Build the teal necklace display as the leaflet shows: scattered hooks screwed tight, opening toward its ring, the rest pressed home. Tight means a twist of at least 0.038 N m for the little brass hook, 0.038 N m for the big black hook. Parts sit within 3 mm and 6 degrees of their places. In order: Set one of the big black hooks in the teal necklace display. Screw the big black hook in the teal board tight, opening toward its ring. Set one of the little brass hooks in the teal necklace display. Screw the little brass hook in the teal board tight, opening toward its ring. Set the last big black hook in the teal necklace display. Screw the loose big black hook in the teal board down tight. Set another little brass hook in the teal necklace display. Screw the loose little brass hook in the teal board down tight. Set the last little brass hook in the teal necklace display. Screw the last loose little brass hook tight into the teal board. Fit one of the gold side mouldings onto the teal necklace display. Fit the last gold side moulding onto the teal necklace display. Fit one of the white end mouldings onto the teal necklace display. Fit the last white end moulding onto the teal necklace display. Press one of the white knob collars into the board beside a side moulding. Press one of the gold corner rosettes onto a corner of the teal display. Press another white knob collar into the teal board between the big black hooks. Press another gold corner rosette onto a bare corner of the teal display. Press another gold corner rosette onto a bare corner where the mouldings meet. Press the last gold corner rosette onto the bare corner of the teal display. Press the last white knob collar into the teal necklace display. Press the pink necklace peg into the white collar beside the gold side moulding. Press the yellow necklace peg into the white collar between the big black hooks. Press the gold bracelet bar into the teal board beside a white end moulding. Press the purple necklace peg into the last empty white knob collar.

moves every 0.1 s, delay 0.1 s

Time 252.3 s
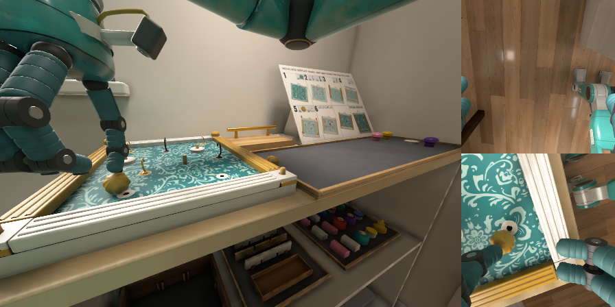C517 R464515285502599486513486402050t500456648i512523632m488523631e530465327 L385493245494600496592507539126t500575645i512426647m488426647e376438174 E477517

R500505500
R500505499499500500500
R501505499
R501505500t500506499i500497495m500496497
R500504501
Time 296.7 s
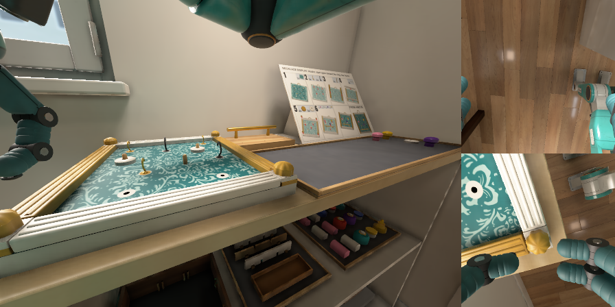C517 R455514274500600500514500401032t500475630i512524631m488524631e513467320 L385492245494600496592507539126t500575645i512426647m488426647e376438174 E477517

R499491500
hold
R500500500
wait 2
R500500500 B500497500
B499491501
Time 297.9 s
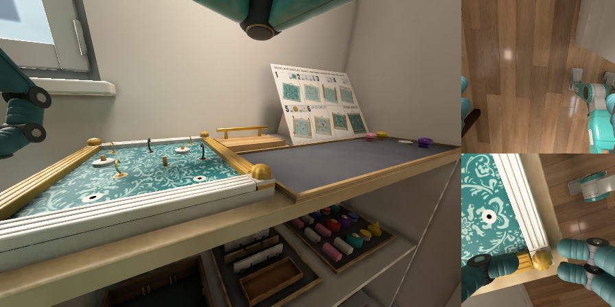C517 R456508272500600500515500401032t500475630i512524631m488524631e512461318 L387490243494600496591507540126t500575645i512426647m488426647e376436171 E477517

B496467502
B496469502
B497473502
B498478502
B498484501
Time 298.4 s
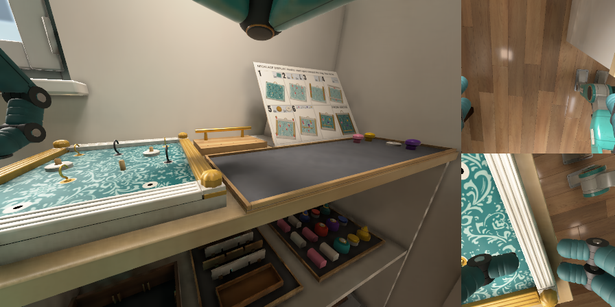C518 R455510272500600500516500401032t500475630i512524631m488524631e512463319 L386491242494600496591507540126t500575645i512426647m488426647e377437171 E477517

B499491500
hold
hold
hold
hold
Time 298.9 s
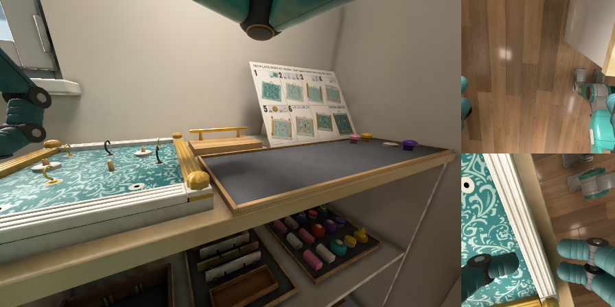C517 R455510273500600500516499401032t500475630i512524631m488524631e513463321 L386491243494600496591507541126t500575645i512426647m488426647e378437172 E477517

hold
R508500504500499500500t500496500i500504500m500504500
R517500510500497500500
R531500517500495500500
R542500523500493500500e545496519
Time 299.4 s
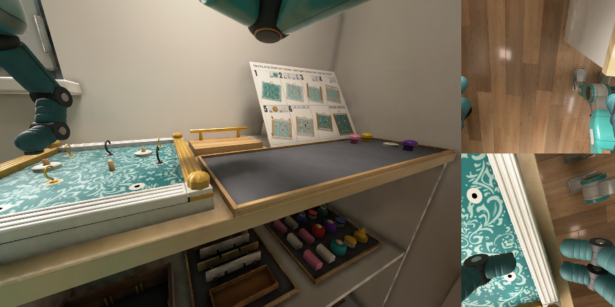C517 R461509276500600500519500402038t500472630i512527631m488527631e516463323 L387491243494600496591507541126t500575645i512426647m488426647e378437172 E477517

R551500528500491500500e560489520
R556500531500490499500e567492516
R558500532500490499500
R558500532500490499500
R559501532500490499500
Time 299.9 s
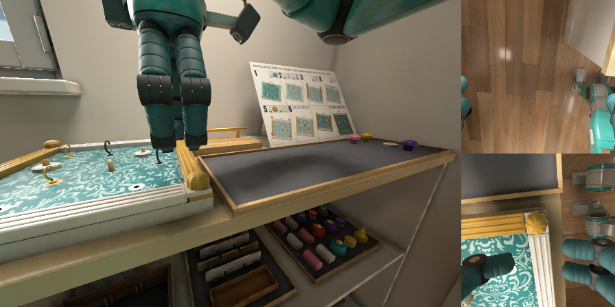C517 R490510293500600500536500407040t500471630i512528631m488528631e549461332 L386491243494600496591507541126t500575645i512426647m488426647e378437172 E477517

R558500532500490499500
R558500532500490499500
R558500531500490499500
R558500532501489499500
R559500532501489499500
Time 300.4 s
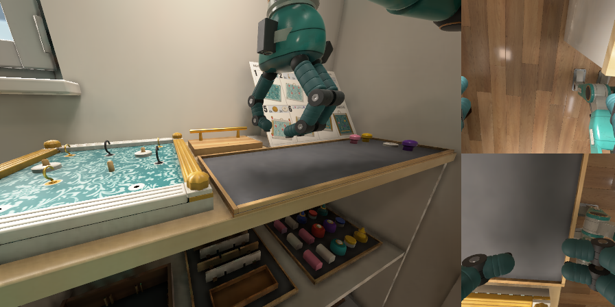C517 R521510310500600499553500415040t500471630i512528631m488528631e592459322 L386491243495600496591507541126t500575645i512426647m488426647e378437172 E477517

R558500532500490499500
R558500532500490500500
R558499532500489500500
R559499532501489499500
R558500532501489499500
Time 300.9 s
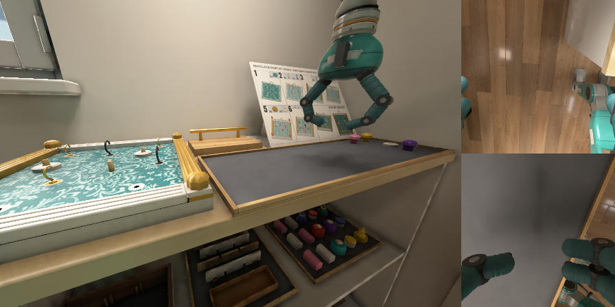C517 R553510328500600499568500427040t500471630i512528631m488528631e618446296 L387491243494600496591507541126t500575645i512426647m488426647e378437172 E477517

R559500532500489499500
R558500531500490500500e506492482
R558500531501490500500
R558500532501489499500
R558501532500489499500
